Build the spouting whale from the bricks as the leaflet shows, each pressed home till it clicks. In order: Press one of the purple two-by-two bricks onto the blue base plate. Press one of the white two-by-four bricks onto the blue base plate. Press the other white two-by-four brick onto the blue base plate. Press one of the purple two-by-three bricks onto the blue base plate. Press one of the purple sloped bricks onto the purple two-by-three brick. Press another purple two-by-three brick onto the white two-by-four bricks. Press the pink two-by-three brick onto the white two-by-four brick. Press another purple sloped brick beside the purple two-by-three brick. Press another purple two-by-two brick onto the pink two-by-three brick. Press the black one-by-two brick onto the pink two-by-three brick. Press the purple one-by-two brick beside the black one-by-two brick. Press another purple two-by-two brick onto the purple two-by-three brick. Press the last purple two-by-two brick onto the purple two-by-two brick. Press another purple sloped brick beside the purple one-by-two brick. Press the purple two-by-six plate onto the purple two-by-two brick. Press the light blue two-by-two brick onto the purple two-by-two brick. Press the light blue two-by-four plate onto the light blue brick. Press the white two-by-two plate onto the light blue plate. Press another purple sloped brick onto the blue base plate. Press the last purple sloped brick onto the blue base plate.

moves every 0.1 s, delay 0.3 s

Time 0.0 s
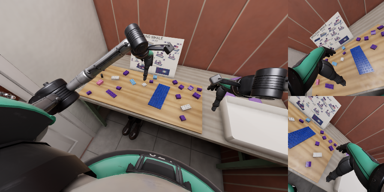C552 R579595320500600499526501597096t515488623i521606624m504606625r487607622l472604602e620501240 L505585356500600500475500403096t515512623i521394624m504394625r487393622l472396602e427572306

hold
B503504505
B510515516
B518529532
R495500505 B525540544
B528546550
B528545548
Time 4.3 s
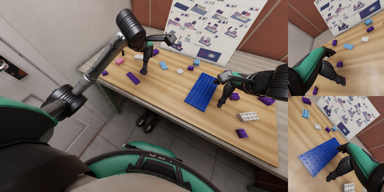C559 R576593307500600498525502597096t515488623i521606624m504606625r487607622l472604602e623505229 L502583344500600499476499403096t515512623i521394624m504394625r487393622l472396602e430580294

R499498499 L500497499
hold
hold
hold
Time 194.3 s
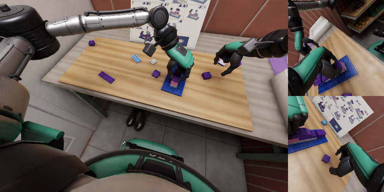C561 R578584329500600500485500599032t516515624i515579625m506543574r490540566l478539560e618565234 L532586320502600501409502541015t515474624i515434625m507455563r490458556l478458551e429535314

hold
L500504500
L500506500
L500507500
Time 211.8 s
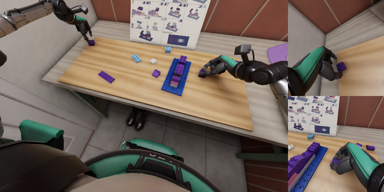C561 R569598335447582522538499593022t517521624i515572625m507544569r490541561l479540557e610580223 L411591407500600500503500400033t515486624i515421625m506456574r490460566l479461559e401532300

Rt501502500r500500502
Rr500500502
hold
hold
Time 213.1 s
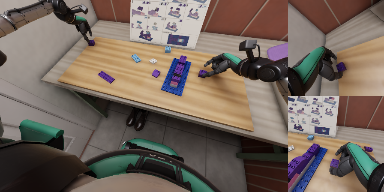C561 R570592335447582522538499593032t515514624i515579625m507544574r490541566l478539560e611578223 L411591407500600500503500400033t515486624i515421625m506456574r490460566l479461559e401532299

R501492499
hold
hold
hold
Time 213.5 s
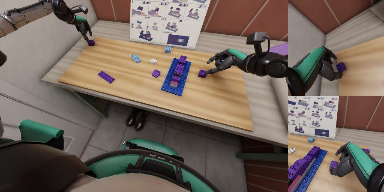C561 R570588335447582522538499593032t515514624i515579625m507544574r490541566l478539560e612577224 L411591407500600500503500400033t515486624i515421625m506456574r490460566l479461559e401532299

hold
R499497500498500496500
R498496501496500491500
R496497501495500487500
R495501501493500483500
R495502501492500481500
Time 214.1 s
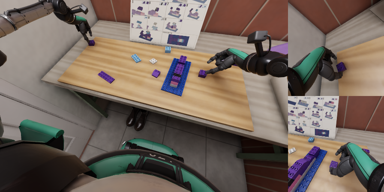C561 R570588335449583521538500593032t515514624i515579625m507544574r490541566l478539560e612576225 L411591407500600500503500400033t515486624i515421625m506456574r490460566l479461559e401532299

R496503501492500481500
R497504501492500482500
R496505501492500482500
R497504501494500484500
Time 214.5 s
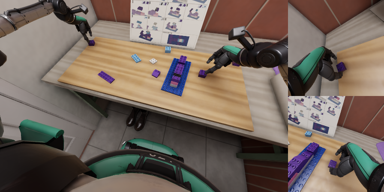C561 R569588335472595512537500593032t515514624i515579625m507544574r490541566l478539560e611574237 L411591407500600500503500400033t515486624i515421625m506456574r490460566l479461559e401532299

R498503501495500488500
R499503500497499493500
R499503500
R500503500500500499500
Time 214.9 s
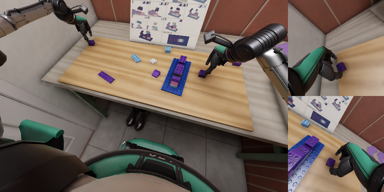C561 R569590335495600502537500593032t515514624i515579625m507544574r490541566l478539560e608572246 L411591407500600500503500400033t515486624i515421625m506456574r490460566l479461559e401532299

hold
hold
hold
hold
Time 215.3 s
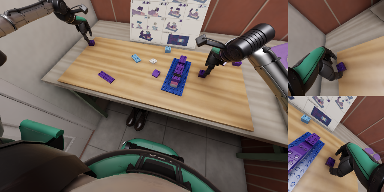C561 R569591335500600500537500593032t515514624i515579625m507544574r490541566l478539560e607572246 L411591407500600500503500400033t515486624i515421625m506456574r490460566l479461559e401532299

R500503499t500504500i500495500
R500507499499500500500
R500514499t500504500i500495500
R500518500t500504500i500495500
R500514500i500495500
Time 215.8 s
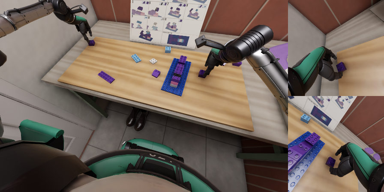C561 R569592335500600500537500593029t515516624i515577625m507544574r490541566l478539560e607573246 L411591407500600500503500400033t515486624i515421625m506456574r490460566l479461559e401532299

Rt500503500i500495500
Rt500504500i500494500
Ri500494500
Rt500504500i500494500
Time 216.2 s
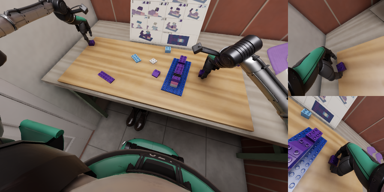C561 R569598335500600499537501593021t515521624i515570626m507543574r490541566l478539560e607574244 L411591407500600500503500400033t515486624i515421625m506456574r490460566l479461559e401532299

R499497500i500496499
R496487503500501500500t501511497i502488496m500500498r500500498l501500498
R491475507t501520495i503481493m500500497r500500497
R482468516t502522494i504480493m500500497r500500497l501500497e487490530
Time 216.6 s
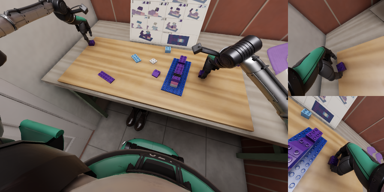C561 R569598335500600499537500593017t515523624i515566626m507544574r490541566l478539560e607574245 L411591407500600500503500400033t515486624i515421625m506456574r490460566l479461559e401532299

R472468525500501500500t502523494i504479493m500500497r500500497e479488540
R465471531m500500497r500500497l500500498
R463478532500501500500m500500497r500500497l500500498
R467486528501501500500m500500497r500500497l500500498
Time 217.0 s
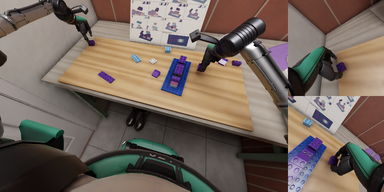C561 R564588340500600500538500593015t515524624i516564625m507544571r490541563l479540557e604573252 L411591407500600500503500400033t515486624i515421625m506456574r490460566l479461559e401533300

R475493522
R486500513m500500497r500501498l500501498
R494504506
R499506501t503522494m500500497r500501498l500501498
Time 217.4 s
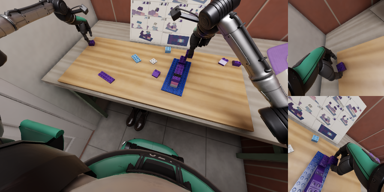C561 R548580352500600500539500592015t515524624i517565625m507544567r490540559l479540554e589567270 L411592407500600500503500400033t515486624i515421625m506456574r490460566l479461559e401533299

R500505500
R500503499
R500502499m500501499r499501499l500501499
hold
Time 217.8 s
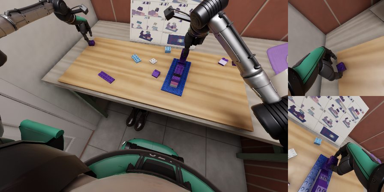C561 R547582354500600500539500592015t515524624i517565625m507544564r490541557l478541552e587567271 L411591407500600500503500400033t515486624i515421625m506456574r490460566l479461559e401533299

R500500500
hold
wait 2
R501503500499503499500
R501506500498505498500t504522494r500501500
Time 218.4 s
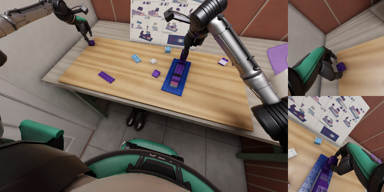C561 R547583354500600500539500592016t515524624i517565625m507545563r490542556l478542551e588568270 L411591407500600500503500400033t515486624i515421625m506456574r490460566l479461559e401533299

R500507500
R500506500
R500506500
R501505500
R500504500
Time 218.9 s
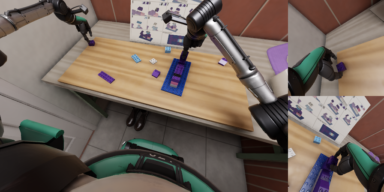C561 R547585354502600498543501590016t517524624i517565625m507545563r490543556l478542551e586568271 L411592407500600500503500400033t515486624i515421625m506456574r490460566l479461559e401533299

hold
R500504500
hold
hold
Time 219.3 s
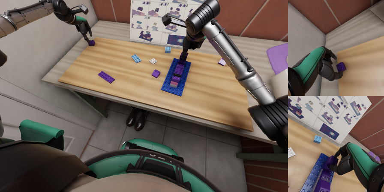C561 R547586355502600499543501590016t516524624i517565625m507545563r490543556l478542551e586569271 L411591407500600500503500400033t515486624i515421625m506456574r490460566l479461559e401533300

R500506499t504524493i502478492
R500510499t504525492i502477491
R500512499
R500513499499501500500
R501513499
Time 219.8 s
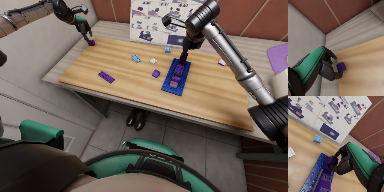C561 R547587354501600499543500590015t516524624i516565625m507545563r490543556l478542551e586569271 L411591407500600500503500400033t515486624i515421625m506456574r490460566l479461559e401533300

R501512500t502523493i504476491
R501508500
R501505499
R501504499
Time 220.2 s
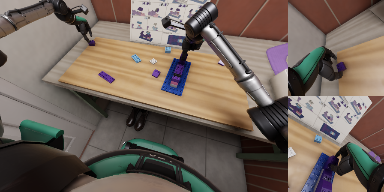C561 R547588355501600500544500590015t515525624i515565625m507545563r490543556l478542551e586570271 L412591407500600500503500400033t515486624i515421625m506456574r490460566l479461559e401533300

hold
hold
hold
R501504499t502518495i503481494 L500504498t500497500i500503500
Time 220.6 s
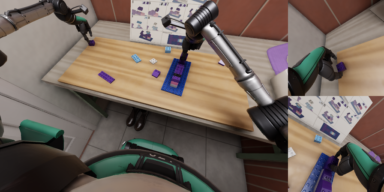C561 R547587354501600499544500590015t514525624i515565625m507545563r490543556l478542551e586569270 L411591407500600500503500400033t515486624i515421625m506456574r490460566l479461559e401533300

R501503499t501506499i501494499 L500509496t500495500i500505500
R501502499t500499500i500501500 L499513496t500495500i500505500
Rt500499500i500501500 L500514498t500496500i500505500
R501500499t500498500i500501500 L500509500t500496500i500506500
R501497500t500498500i500501500 Lt500496500i500506500
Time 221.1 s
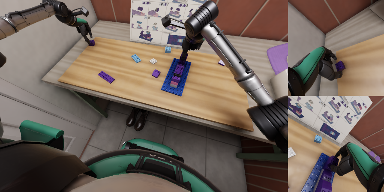C561 R547587354501600499544501590016t514524624i515566625m507545563r490543556l478542551e586569270 L411594406500600500504500400028t515483624i515424626m506456574r490460566l479461559e401533299

R500492500t500494500i500507500m500500502r500499501l500499501 L500500500t500496500i500506500
R501488499500501500500t500491500i500512500m500499506r500499502l500500503 Lt500496500i500506500
R509486499500505500500t500494500i500510500r500498506l500499504e504492503 Lt500496500i500506500
R519486499500510500500i500505500m499500506r500499504l501497504 L501498499t500497499i500505499
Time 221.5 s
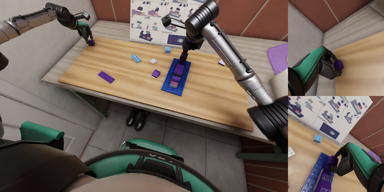C561 R547587354501600498544501590020t514521624i515568625m507545563r490543556l478542551e586569270 L411597406500600500503500400020t515478624i515431626m506456574r490460566l479461559e401534299

R528490499500515500500t501500501m499500506r500498504l501498504 L506489496500501500500t501489497i502512496m500500498r500500498l500499499
R532495499500519500500r500498503l501499504 L513479491500502500500t502480494i503519493m500500497r500500497l501500497
R534498499501520500500r500499503l501500502 L526475484500503500500t502477494i503521493m500500497l501500497
R535499498501520500500l500500502 L537478476500504500500m500500497r500500497l501500497
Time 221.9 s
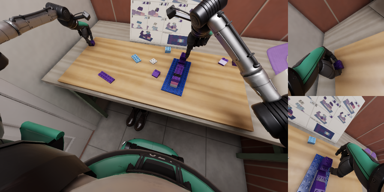C561 R554581354501600498555501583032t514514624i515579625m506544571r490540562l478539556e588566271 L412596405500600500503500400016t515477624i515434626m506456574r490460565l479461559e400534298

R535500498500520500500r500501501l500500501 L544484472500505500500m500500497r500500497
R534500499500520500500m500500501r500501501 L545489471500505500500i504521493m500500497r500500497l500500498
R533499499500519500500r500501501 L547492471499505500500m500500497r500500497l500500498e494494493
R534499499500519500500r500500501 L547493471499505500500e498494498
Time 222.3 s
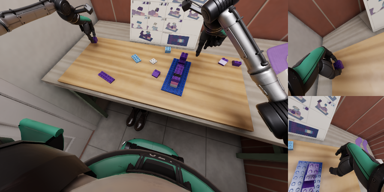C561 R566581354500600499574501567032t515515625i515579625m506544574r490539564l478539559e589566271 L423587398500600500499500400015t515475624i515435625m506456570r490460562l479461556e396531295

R535499498501520500500r500500501 L547494471499505500500m500500497r500499498l500499498e500496500
R534500498501520500500e506490501 L547495471500504499500e501498501
R534501499500519499500e513482501 L546495470500504499500m500500497r499499498e503498504
R534501499500519499500e516476502 L546495470499505500500e506497506
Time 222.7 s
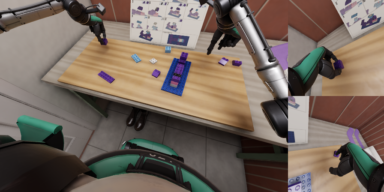C561 R580581353500600499590501544032t515515625i515579625m506544574r490540566l478539559e591564271 L443584386499600500492500400015t515475624i517434626m506456567r491460559l479461553e393529291

R534503498500520500500e513478501 L546495471499505500500m500499498r499499499l500499499e509497509
R534502498501520500500e508482502 L547494471500505500500
R534504498501520500500e503488503 L547494471500505500500
R533507498500519500500 L546494471499505500500t503479494r500498499l500499499
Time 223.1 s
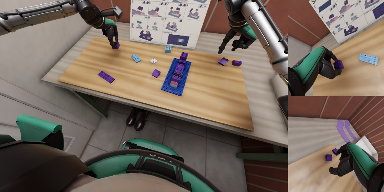C561 R596582353500600499599500513032t515515625i515579625m506544574r490540566l478539560e596556271 L464582373500600500485500401015t515475624i517434626m506456563r490459557l479459552e395528294

R532510499500519500500 L546494471499505499500
R529513499501519500500 L546495471499505499500
R521515499501516500500 L546495471500505500500e523494517
R514515499500512499500 L546494471500505500500e528492518
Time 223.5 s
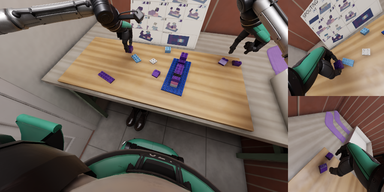C561 R608584352500600499599500488032t515515625i515579625m506544574r490540566l478539560e597553273 L481580363500600500479500402015t515475624i517435626m506455563r490458556l478458551e399527298

R507511500500507499500 L547494470500505500500e531493518
R503507500500504500500 L546495470499504500500e532494517
R500504500 L546494471500504500500
L546493471500505499500
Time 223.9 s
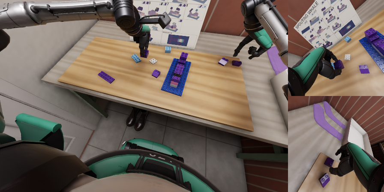C561 R617590352500600500594500467032t515515625i515579625m506544574r490540566l478539560e593551276 L503577349500600500471500404015t515475624i517435626m506455563r490457556l478458550e412524307

L547494470500505499500
L545496471500505500500e541495511
R500500500 L538499476500504500500e538494507
L528502483500503500500
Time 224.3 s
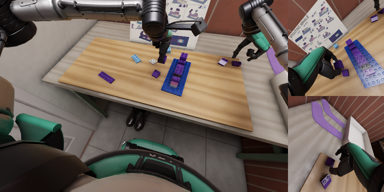C561 R617592353500600500594500465032t515515625i515579625m506544574r490540566l478539560e592551276 L520575339500600500465500406015t515475624i517435626m506455563r490457556l478458550e424523312

L516503490
L506506495
L501505498
L500504499
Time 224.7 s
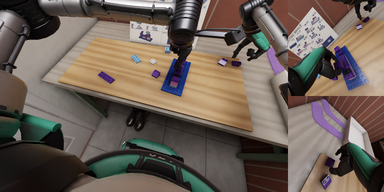C561 R617592353500600500594500466032t515515625i515579625m506544574r490540566l478539560e592551276 L535575330500600500461500408015t515475624i517435626m506455563r490457556l478458550e439522316

L500503499
L500502500t504478494
L500501500
hold
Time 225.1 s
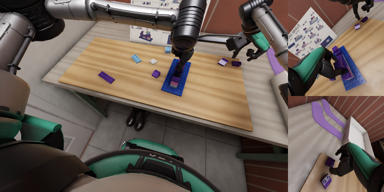C561 R617592353500600500594500466032t515515625i515579625m506544574r490540566l478539560e592551276 L536578329500600500461500408015t515475624i517435626m506455563r490457556l478458550e441523316

hold
L500500500
hold
hold
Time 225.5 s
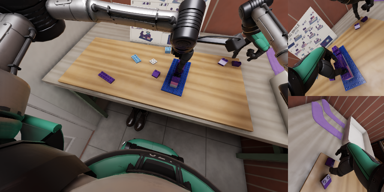C561 R617592353500600500594500466032t515515625i515579625m506544574r490540566l478539560e592551276 L536578329500600500461500408015t517475624i517434626m506455563r490457556l478458550e441523316

L500502500500500501500
L499505501501501503500
L499505501
L500504500t501479493
L500503500
L500504500
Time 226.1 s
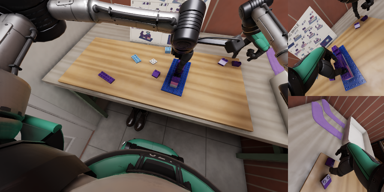C561 R617592353500600500594500466032t515515625i515579625m506544574r490540566l478539560e592551276 L536580330497600501460500408015t517475624i517434626m506455563r490457556l478458550e442523316

L500503500
L500503500
hold
L499503500
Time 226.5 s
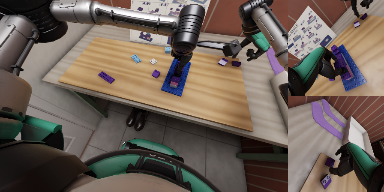C561 R617592353500600500594500466032t515515625i515579625m506544574r490540566l478539560e592551276 L536581330497600501460500408015t517475624i517435626m506455563r490457556l478458550e442524316

hold
hold
L500506500t501477493i502523491
L500510500t501476493i502524491
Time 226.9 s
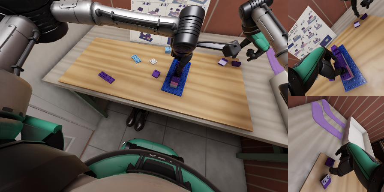C561 R617592353500600500594500466032t515515625i515579625m506544574r490540566l478539560e592551276 L536581330498600501460500408015t517475624i517434626m506455563r490457556l478458550e442524316

L499512500
L499512500
L498513500
L498511500
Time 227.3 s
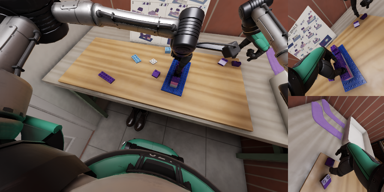C561 R617592353500600500594500466032t515515625i515579625m506544574r490540566l478539560e592551276 L536582330498600501460500408015t516475624i515435625m506455563r490457556l478458550e442525317

L498507500
L499503500
L499503500
hold
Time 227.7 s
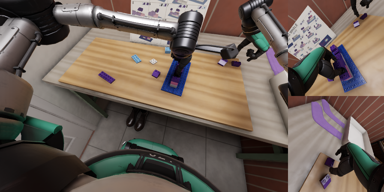C561 R617592353500600500594500466032t515515625i515579625m506544574r490540566l478539560e592552277 L536583330498600502460501409015t516475624i515435625m506455563r490457556l478458550e442525317

hold
hold
R500502501500499499500t500503500i500497500 L498503500t501481495i503518494
R500507502t500505500i500495500 L498502500t500494499i501506499
R499515502i500495500 Lt500501500i500499500
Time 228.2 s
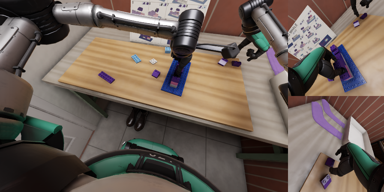C561 R617592353500600500594500466032t515515625i515579625m506544574r490540566l478539560e592551276 L536582330498600501460500408015t516475624i515435625m506455563r490457556l478458550e442525316

R499520501t500505500i500495500 L499501500t500501500i500499500
R499515500t500505500i500495500 L499500500t500502500i500499500
Rt500505500i500494500 L500498500t500502500i500499500
Rt500505500i500494500 L500493500t500505500i500493500m500500502r500501501l500501501
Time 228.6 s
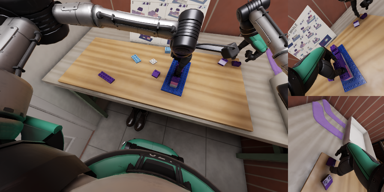C561 R617595353500600500594500466026t515519625i515575626m506544574r490540566l478539560e591552276 L536582330498600501460500408017t516477624i515434625m506455563r490457556l478458550e442525316

R500499500t500506500i500494500 L497489500t499509500i500488500m500501506r500501502l501503503e498491499
Rt500503500i500497500 L483488501500501500500t499506500i500490500m500502507r500502506l500501504
R500498500500499500500t500508498i501491498m500500499r500500499l501500499 L466490502499502500500i500495500m500501507r500501504l501502504
R498490499500497500500t501517495i502484495m500500497r500500497l501500497 L452497504499503500500m500500505r500503504l501501505
